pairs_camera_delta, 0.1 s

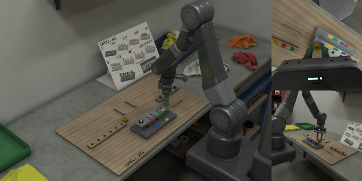R 157 52 1844, 0 83 55, -15 55 -82, 27. Base. Camera 1163, 0 -84 -55

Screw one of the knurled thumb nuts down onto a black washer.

position x=-1 y=-1 z=+0 rotation rx=+0.0 ry=+18.7 rz=+12.2 grip=-27 | base forward=+0 left=+0 turn_left=+0.0
